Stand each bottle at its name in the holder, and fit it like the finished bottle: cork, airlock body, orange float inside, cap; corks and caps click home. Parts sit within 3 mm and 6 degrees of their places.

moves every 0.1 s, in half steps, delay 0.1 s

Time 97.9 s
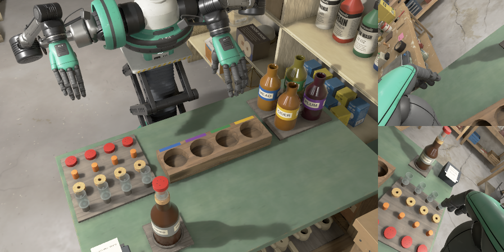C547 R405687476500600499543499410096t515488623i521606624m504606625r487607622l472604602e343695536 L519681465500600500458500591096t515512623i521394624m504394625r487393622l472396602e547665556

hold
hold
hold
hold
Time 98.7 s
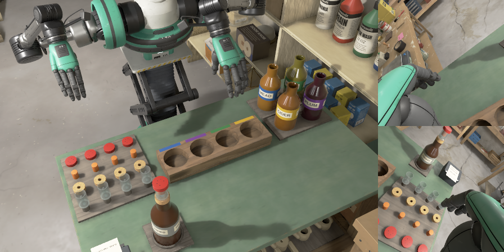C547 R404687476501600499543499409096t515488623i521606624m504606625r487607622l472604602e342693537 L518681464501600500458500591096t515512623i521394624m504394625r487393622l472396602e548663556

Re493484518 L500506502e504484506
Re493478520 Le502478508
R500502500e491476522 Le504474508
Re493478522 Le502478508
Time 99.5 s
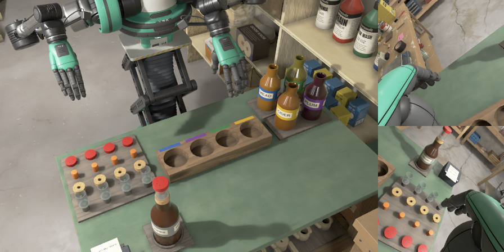C547 R404687476501600500543499410096t515488623i521606624m504606625r487607622l472604602e340685545 L518681465501600500458500591096t515512623i521394624m504394625r487393622l472396602e548654560

Re495470522 Le502474508
R500500502e493468524 Le502472508
Re495472520 L500500500e502476506
Re497480514 Le500482504
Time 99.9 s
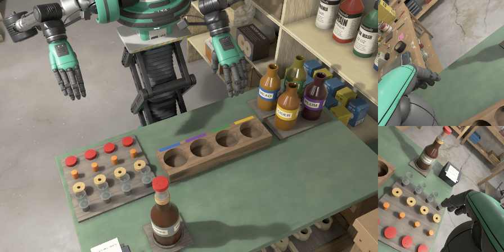C547 R404687476501600500542499409096t515488623i521606624m504606625r487607622l472604602e339678549 L518681465501600500458500591096t515512623i521394624m504394625r487393622l472396602e548649561

R500500500 L500498500
Re498492506 Le500492502
hold
hold
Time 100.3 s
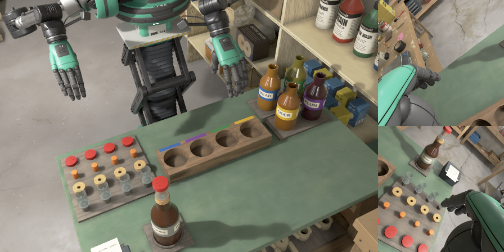C547 R404687476501600500542499409096t515488623i521606624m504606625r487607622l472604602e338676551 L518681464501600500458500591096t515512623i521394624m504394625r487393622l472396602e548647561

hold
hold
Lr500502500
Li501500500m501500500r500520501l501508504
Li502500500m502500500r501552487l503537506
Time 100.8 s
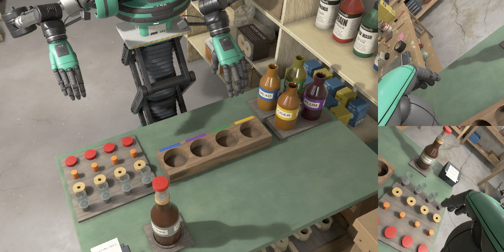C547 R404687476501600500542499409096t515488623i521606624m504606625r487607622l472604602e338676551 L518681465501600500458500591096t515512623i521394624m504394625r487395622l472396602e548647561

Lr502563458l507561486
Li502500500r502543447l506555457
Lr502515460l504527453
Lr501501486l501504471
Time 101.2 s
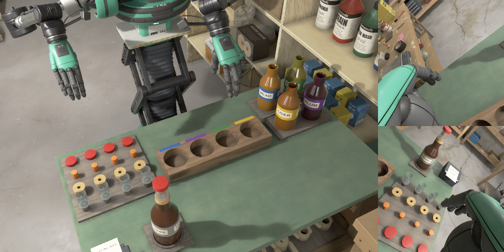C547 R404687476501600500542499409096t515488623i521606624m504606625r487607622l472604602e338676551 L518681465501600500458500591096t515512623i523395624m506394625r489459585l478457590e548647561

Lr500500498l500499493
Lr500500497l501500497
Rr500499500 Lr500500498l500500498
Ri501500500m501500500r500480501l501492504 Lr500500498
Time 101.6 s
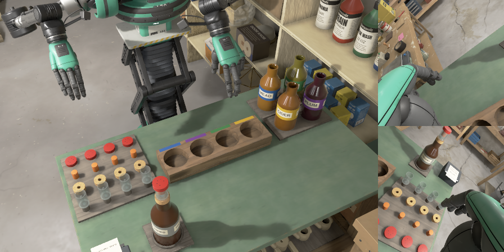C547 R404687476501600500542499409096t515488623i521606624m504606625r487607622l472604602e338676551 L518681465501600500458500591096t515512623i524395624m506394625r490460568l479461561e548647561

Ri502500500m502500500r501448487l503463506 Lr500500498
Rr502437457l507439486
Ri502500500r502457447l506446461
Rr502485460l505472455
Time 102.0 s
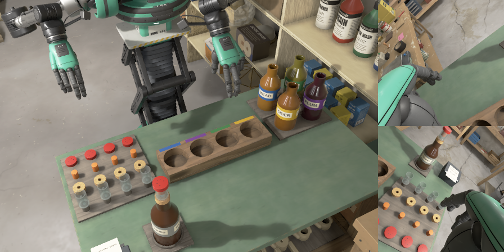C547 R404687476501600500542499409096t515488623i523605624m506606625r489545595l476553601e338676551 L518681465501600500458500591096t515512623i524395624m506394625r490460566l479461560e548647561

Rr501498486l501495473
Rr500500498l500500491
Rr500500498
Rr500501497l500500498
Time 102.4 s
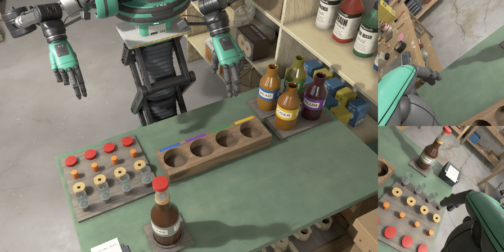C547 R404687476501600500542499409096t515488623i524605624m506606625r490540569l479538564e338676551 L518681465501600500458500591096t515512623i524395624m506394625r490460566l479461560e548647561

R498500496500502500500
R496500492500504498500r500500498l501500498e502508498
R495502486502506496500l501500498e504512494
R495504482502508494500e506514492
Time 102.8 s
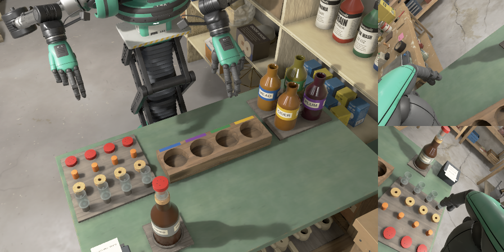C547 R404687475502600500540499408096t515488623i524605624m506606625r490540566l479538561e339677550 L518681465501600500458500591096t515512623i524395624m506394625r490460566l479461560e548647561

R493506478502510494500l500500499e507510490
R493506474502512494500e509514486
R494508470504512492500l500500499e513516481
R494510464504514492500e515518479
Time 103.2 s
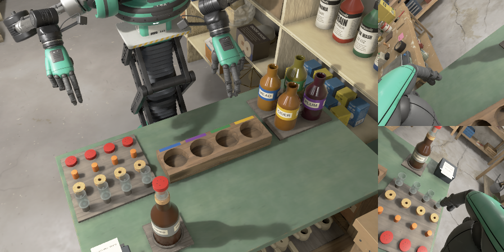C547 R403689470507600502533500406096t515488623i524605624m506606625r490540566l479539560e341680547 L518681465501600500458500591096t515512623i524395624m506394625r490460566l479461560e548647561

R496512462504516492500e517514475
R498512460506516492500e517516473
R500514458506516492500e520516471
R502512454504516494500e524514467
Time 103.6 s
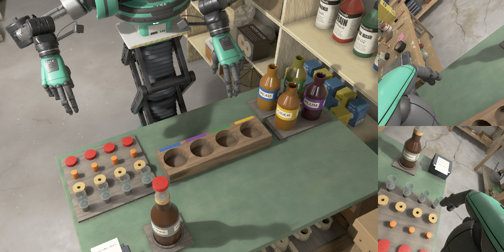C547 R402691462513599505523502403096t515488623i524605624m506606625r490540566l479539560e344683542 L518681465501600500458500591096t515512623i524395624m506394625r490460566l479461560e548647561

R506512454504516496500e524510465
R508510454504516496500e526508463
R511510452504516498500e528504461
R513506453504516500500e530498460
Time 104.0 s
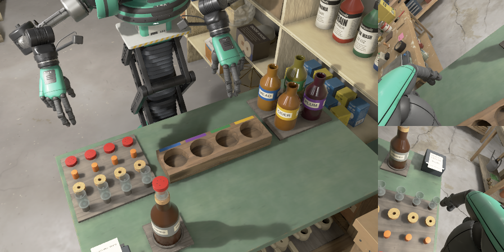C547 R404694452516598508512506401096t515488623i524605624m506606625r490540566l479539560e349684534 L518681465501600500458500591096t515512623i524395624m506394625r490460566l479461560e548647561

R513504453504516502500e530494460
R511502452502516502500e528490461
R509496452500516504500e526486463
R508492454500516506500e526480463
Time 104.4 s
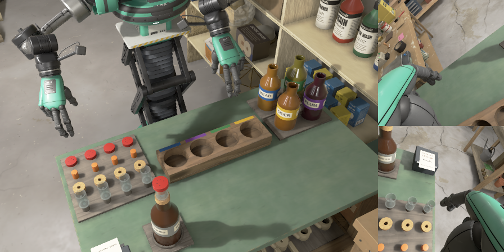C547 R405694442515599508501508400096t515488623i524605624m506606625r490540566l479539560e355682526 L518681465501600500458500591096t515512623i524395624m506394625r490460566l479461560e548647561

R506488458500516508500e526476465
R502484460498516508500e522474471
R498480462495516510500e519472473
R494478466495516510500e517472477
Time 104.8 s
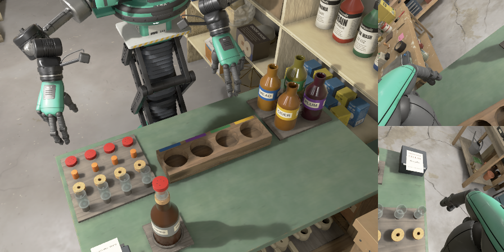C547 R406691434510599506490508401096t515488623i524605624m506606625r490540566l479539560e359677520 L518681465501600500458500591096t515512623i524395624m506394625r490460566l479461560e548647561

R492476468495516510500e517472479
R489476471495514510500e515472483
R489478475495512510500e511472487
R487478479494512508500e509476488
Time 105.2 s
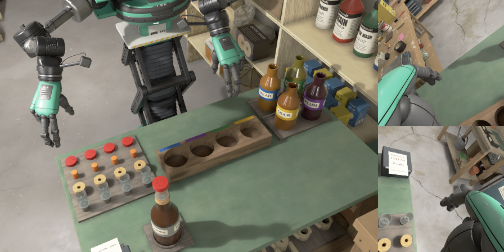C547 R404687428504600503480504402096t515488623i524605624m506606625r490540566l479539560e363672516 L518681465501600500458500591096t515512623i524395624m506394625r490460566l479461560e548647561

R489480483494510506500e506482492
R491482485496508506500e506486494
R493486490498506504500e506484492
R494490494498504502500
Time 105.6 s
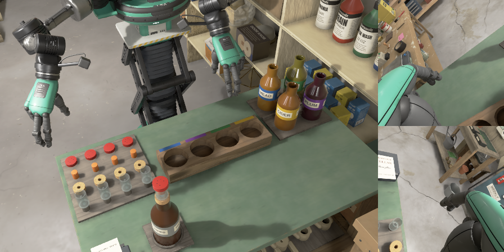C547 R401684425500600500474501404096t515488623i524605624m506606625r490540566l479539560e364668514 L518681465501600500458500591096t515512623i524395624m506394625r490460566l479461560e548647561

hold
hold
hold
R500502502i500498501 L502500502i500502501
R500512500500502500500t500506501i500491501m500494500 L507502510500498500500t500494501i500509501m500506500
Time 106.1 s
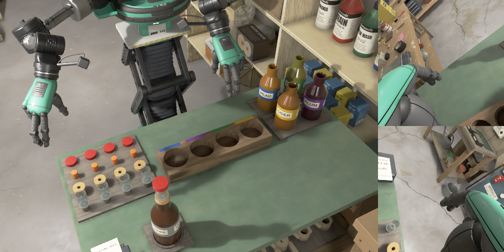C547 R401683425500600500473500404096t515488623i524605624m506606625r490540566l479539560e364668514 L518681465501600500458500591096t515512623i524395624m506394625r490460566l479461560e549647561

R500528500500504500500t500511501i500486501m500488500 L519504523t500489501i500514501m500512500
R500554502500508500500t500511501i500488500m500488500 L538508544500496500500t500489501i500512500m500512500
R500578502500508502500t500513500i500490499m500488500 L555514563500494500500t500487500i500510499m500512500
R500600502500508502500t500513500i500489500m500488500 L566518578500494500500t500487500i500511500m500512500
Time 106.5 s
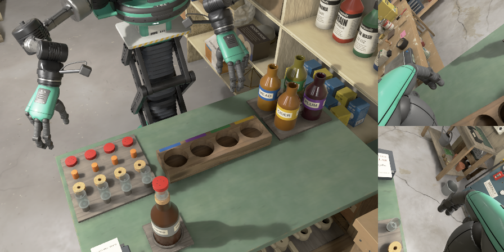C547 R401693424500600500469500405076t515500624i524590625m506593625r490540566l479539560e362671516 L525683472501600500455501589076t515500624i524410625m506407625r490460566l479461560e557648568

R500608502500508500500t500513500i500489500m500488500 L572520584500494502500t500487500i500505500m500512500
R498612504500508500500t500506500i500494500m500490500 L574522586502494502500t500494500i500506500m500505500
R498612502500506500500t500504500i500497500m501495500 L572524586502494500500t500496500m500505500
R498612502500506500500t500503500i500499500m501497500 L572526586502494500500t500489499i499507500m500505499r500500499l500500499
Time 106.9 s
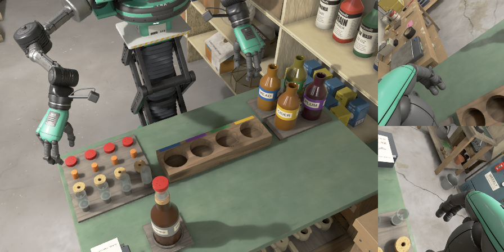C547 R401715425500600500464500407053t515512624i524580625m506580625r490540566l479539560e361676518 L539687489500600500452500588055t515488624i524419625m506417625r490460566l479461560e570651584

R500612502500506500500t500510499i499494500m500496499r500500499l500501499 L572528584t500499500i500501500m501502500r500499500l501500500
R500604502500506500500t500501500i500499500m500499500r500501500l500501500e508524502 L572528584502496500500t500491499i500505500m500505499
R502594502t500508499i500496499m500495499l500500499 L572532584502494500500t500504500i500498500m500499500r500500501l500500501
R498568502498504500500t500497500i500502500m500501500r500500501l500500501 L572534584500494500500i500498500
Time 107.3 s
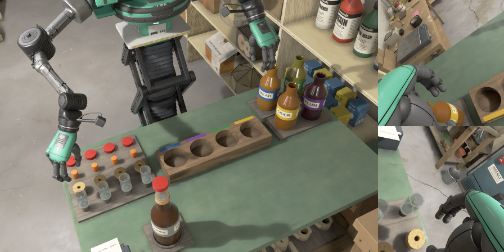C547 R401736425500600501461501408045t515517624i524577625m506578625r490541566l479539559e363682519 L554693505500600500449500586044t515481624i524423625m506422625r490460566l479461560e578655604

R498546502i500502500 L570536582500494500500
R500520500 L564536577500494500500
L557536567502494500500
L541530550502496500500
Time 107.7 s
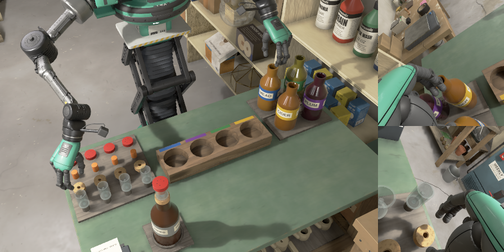C547 R401742425500600500459500409048t515515624i524578625m506578625r490540566l478539560e363684519 L567701521500600500445500584051t515486624i524420625m506420625r490460566l478461560e580659623

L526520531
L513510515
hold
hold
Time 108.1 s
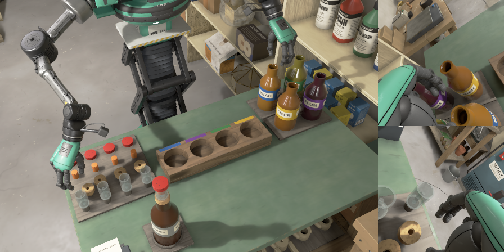C547 R401742425500600500459500409048t515515624i524579625m506578625r490540566l478539560e363684519 L571703525500600500445500583051t515486624i524420625m506420625r490460566l478461560e579660628

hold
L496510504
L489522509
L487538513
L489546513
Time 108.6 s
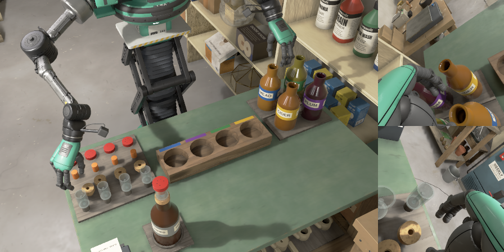C547 R401742425500600500459500409048t515515624i524579625m506578625r490540566l478539560e363684519 L570706526500600500444500583051t515486624i524420625m506420625r490460566l478461560e579660630

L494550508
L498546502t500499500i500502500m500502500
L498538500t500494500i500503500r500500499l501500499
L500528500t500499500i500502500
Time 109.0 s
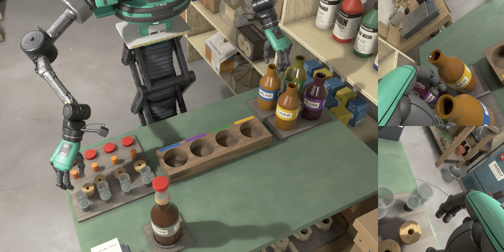C547 R401742425500600500459500409048t515515624i524579625m506578625r490540566l478539560e363684519 L569716527500600500444500583050t515486624i524421625m506421625r490460566l478461560e579662630

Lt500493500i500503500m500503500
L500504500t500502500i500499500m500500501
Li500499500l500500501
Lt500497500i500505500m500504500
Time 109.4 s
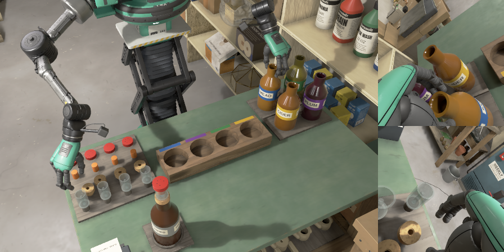C547 R401742425500600500459500409048t515515624i524579625m506578625r490540566l478539560e363684519 L569718527500600500445500583045t515482624i524422625m506423625r490460566l479461559e579663630

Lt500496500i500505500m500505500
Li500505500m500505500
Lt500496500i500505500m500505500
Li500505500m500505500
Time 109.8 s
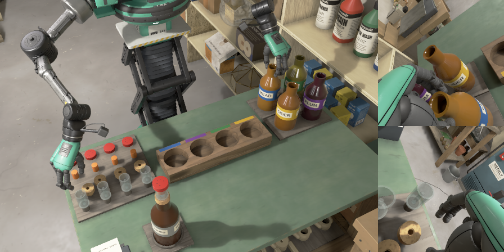C547 R401742425500600500459500409048t515515624i524579625m506578625r490540566l478539560e363684519 L569718527500600500445500583038t515480624i524427625m506427625r490460566l479461560e579663630

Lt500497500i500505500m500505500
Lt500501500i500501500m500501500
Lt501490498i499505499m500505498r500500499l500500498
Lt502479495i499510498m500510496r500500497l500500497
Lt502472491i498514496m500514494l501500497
